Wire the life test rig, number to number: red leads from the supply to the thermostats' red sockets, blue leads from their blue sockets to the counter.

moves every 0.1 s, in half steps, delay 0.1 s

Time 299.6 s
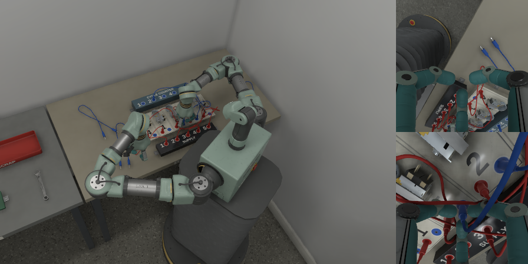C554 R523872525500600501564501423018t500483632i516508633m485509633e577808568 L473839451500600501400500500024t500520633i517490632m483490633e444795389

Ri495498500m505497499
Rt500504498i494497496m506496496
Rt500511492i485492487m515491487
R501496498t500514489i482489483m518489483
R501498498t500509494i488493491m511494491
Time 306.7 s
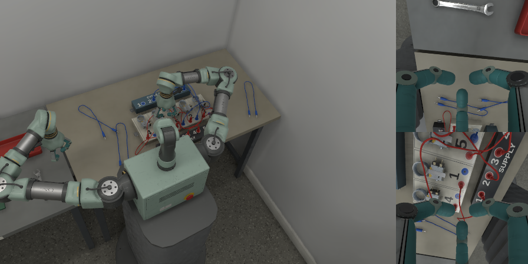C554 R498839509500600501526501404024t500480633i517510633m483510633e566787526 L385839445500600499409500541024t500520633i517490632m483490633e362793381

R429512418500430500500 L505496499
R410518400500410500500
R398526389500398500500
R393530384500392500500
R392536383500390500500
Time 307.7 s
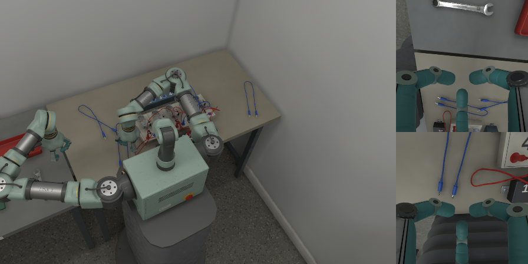C554 R458854467501600500600499501024t500480633i517510633m483510633e508789519 L385839445500600499409500542024t500520633i517490632m483490633e362793381

R447590440499468502500
R470576464
R490550485
hold
hold
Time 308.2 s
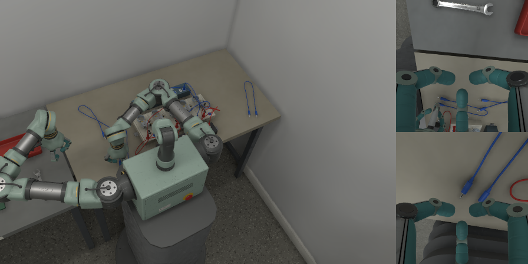C554 R448870457501600500598499520024t500480633i517510633m483510633e492799510 L385839445500600499409500542024t500520633i517490632m483490633e362793381

hold
hold
hold
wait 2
R503496499
hold
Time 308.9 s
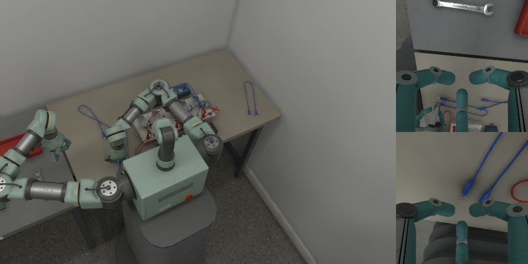C554 R448871457501600500598500520024t500480633i517510633m483510633e492800510 L385839445500600499409500541024t500520633i517490632m483490633e362793381

R503496499
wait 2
R502514513
R502530524501498503500
R501552535
R500560537
R499560530
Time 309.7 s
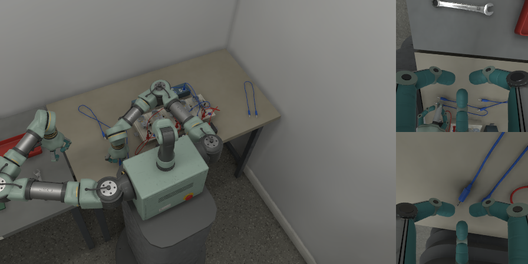C554 R448875460500600500598500521024t500480633i517510633m483510633e494803512 L385839445500600499409500541024t500520633i517490632m483490633e362793381

R501550519
R503536506
R502524501t500505500i496498500m504498500
R503512499t500506500i496497500
Ri496497500m504497500
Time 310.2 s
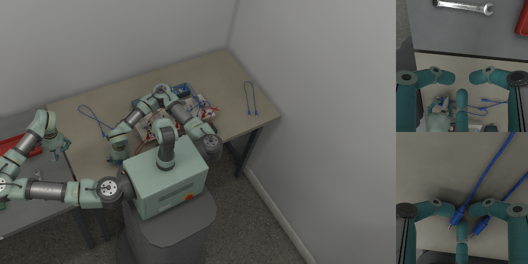C554 R448885464500600500598500521023t500481633i517510633m483510633e496809513 L385839445500600499409500542024t500520633i517490632m483490633e362793381

Rt500502500i496497500m502499500
Rt500500499i499499499m501499499
R503502499t500502498i496498497m504497497
Rt500506497i493496495m508495495
Rt500506497i493495495m508495495
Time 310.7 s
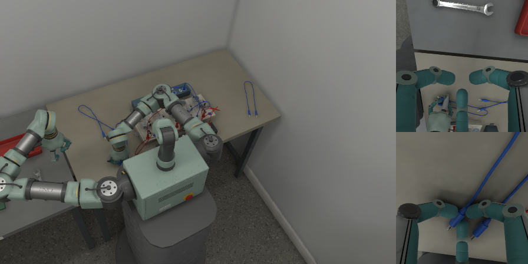C554 R448886464499600500598501521014t500484632i512507632m486508632e496809512 L385839445500600499409500541024t500520633i517490632m483490633e362793381

Ri494496496
hold
hold
Rm504496497
hold
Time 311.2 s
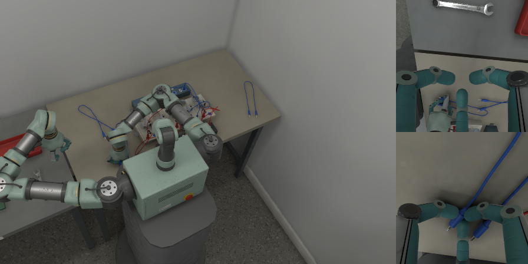C554 R447886464499600500598501521009t500486632i509507630m490508630e496810512 L385839445500600499409500542024t500520633i517490632m483490633e362793381

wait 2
R505490499
R505476499
R503454499
R503438499
R503448499
hold
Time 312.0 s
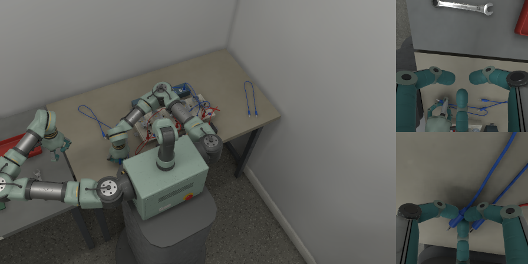C554 R448880464499600500598501521009t500486632i509507630m490508630e496806513 L385839445500600499409500542024t500520633i517490632m483490633e362793381

Rt500506497i497495498
hold
hold
hold
R504464500
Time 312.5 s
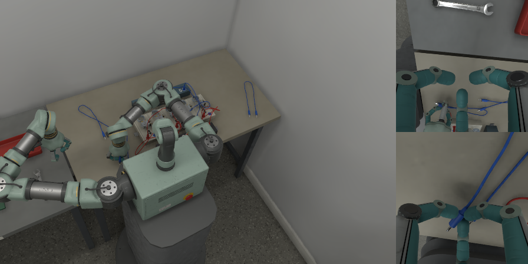C554 R448877464500600500598500521009t500486632i509507631m490508630e496803513 L385839445500600499409500541024t500520633i517490632m483490633e362793381

R509430505499496502500t500506496i497496496m503495497e514458508
R520392518497478510500e546438528
R533376530494456519500e583432545
R544384544493432533500e621438558
R552406550492416542500
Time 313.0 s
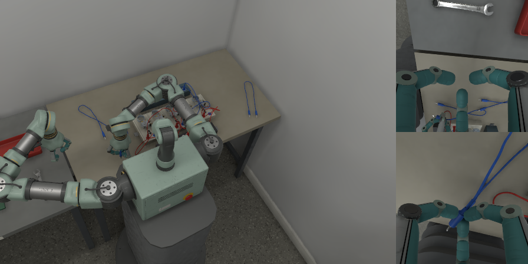C554 R450863467495600498595505531009t500486632i509507630m490508630e502794517 L385839445500600499409500541024t500520633i517490632m483490633e362793381

R555432552497408546500
R554450551501408551500
R552466550508410555500
R552478550513412558500
R552488550519414559500
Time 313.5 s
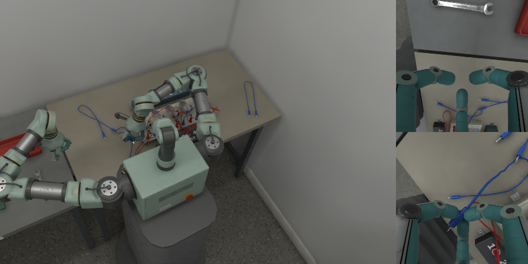C554 R459848477468593484552532579009t500486632i509507630m490508630e535791528 L385839445500600499409500542024t500520633i517490632m483490633e362793381

R550496549524420559500
R548504548526426559500
R545510546526434559500i498495498m502495498
R544518544528442555500
R541524542529448554500
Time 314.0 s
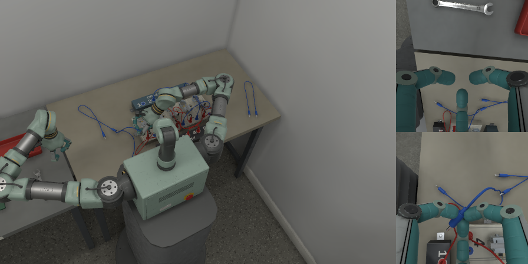C554 R468847487444577471487526596009t500486632i509507630m490507630e568801527 L385839445500600499409500541024t500520633i517490632m483490633e362793381

R539532541530454549500
R537542540527460545500
R537562537523470536500
R535580536518478529500
R526586526
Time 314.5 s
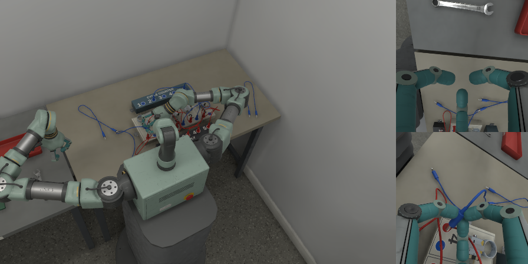C554 R476854496430561464453498588009t500486632i509507630m490507631e587812519 L385839445500600499409500541024t500520633i517490632m483490633e362793381

R519576515507494508500
R509550505
Rt500506497i495496497m505495497
hold
hold
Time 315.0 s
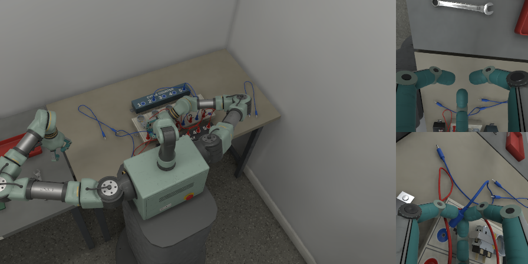C554 R479868500427558463449490585009t500486632i509507630m490507631e591819515 L385839446500600499409500541024t500520633i517490632m483490633e362793381

hold
hold
hold
R499498497
hold
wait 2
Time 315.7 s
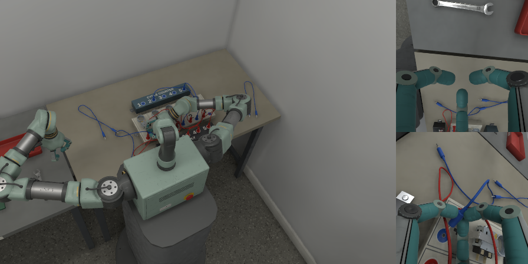C554 R479868500427558463448490585008t500485632i508507630m491507631e591819516 L385839445500600499409500542024t500520633i517490632m483490633e362793381

R503510502502498501500
R506520506502496501500
R508524507
R509516505
R513506505498502499500
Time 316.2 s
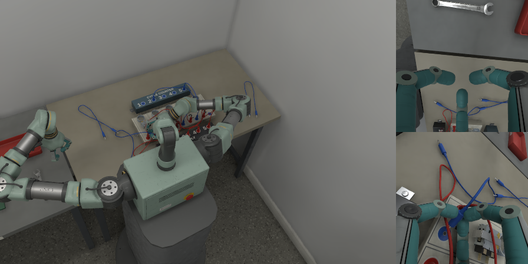C554 R480871501428558462447489584008t500485632i508507630m491507631e590821515 L385839445500600499409500542024t500520633i517490632m483490633e362793381

R517500507497504498500
R520496509495506493500i497496498m504496497
R525494512495506485500t500506497m503496497
R531498515498506476500i496496497m504495496
R531502515502504469500t500507496i495495496m504494496e489464515
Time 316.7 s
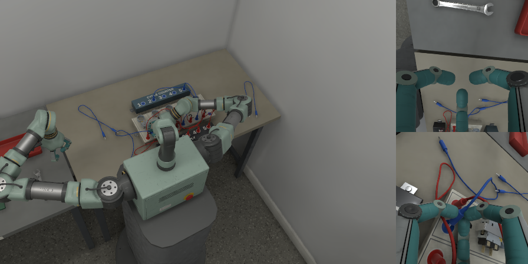C554 R482871502429559463449493586009t500486632i509507631m492508631e592820515 L385839445500600499409500541024t500520633i517490632m483490633e362793381

R525504509506502469500t500508496i494495495e483464518
R517504503510500471500e475468520
R508504498513500468500m503494496e466470524
R503502495518500464500m503494497
R499500495522500462500
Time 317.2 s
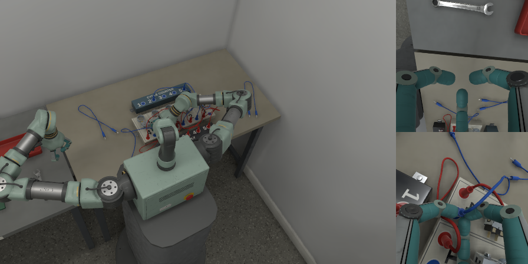C554 R487872504442574467450500587008t500486633i509507631m494507630e589813518 L385839446500600499409500541024t500520633i517490632m483490633e362793381

R498500496524500458500
R497500501524500458500
R497500501525500457500
R499500502524500458500
R501500498525500457500
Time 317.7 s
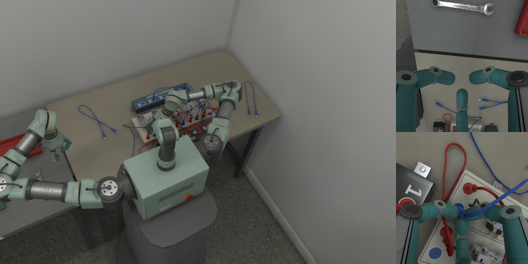C554 R486873505466592480450500586006t500486633i509508631m494504629e575805524 L385839445500600499409500542024t500520633i517490632m483490633e362793381

R502500497524502458500
R499498493524500461500
R498498492521500468500
R499498490516500477500
R499498493508500486500
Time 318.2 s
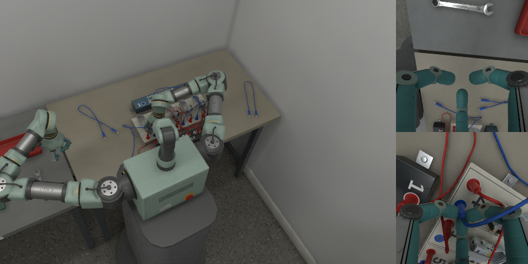C554 R487873505493600497450500587006t500486633i508509631m494504629e555796529 L385839445500600499409500542024t500520633i517490632m483490633e362793381

R501498494504500493500
hold
hold
hold
R501498494i495494496m503499498
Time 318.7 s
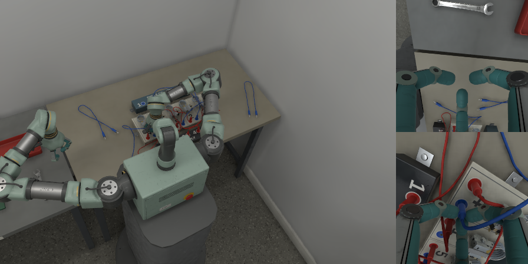C554 R487873504500600501450499587006t500487633i507510631m493504629e550794529 L385839445500600499409500542024t500520633i517490632m483490633e362793381

Rt500503498i499496499m499501501
Rt500498499i504499501m494503502
R499496493t500496500i506500502m492504503
R499484493i507500502m493504503
R500474496i506499501
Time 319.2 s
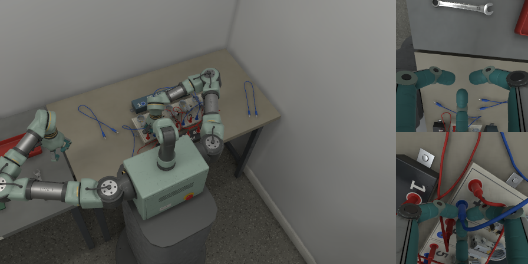C554 R487873504500600500450499587013t500484633i511510632m488507632e550794529 L385839445500600499409500541024t500520633i517490632m483490633e362793381

R501476498i506497501
hold
R503494499i503498500
Rt500505500i497498500m504498500
Ri495499500m505497500
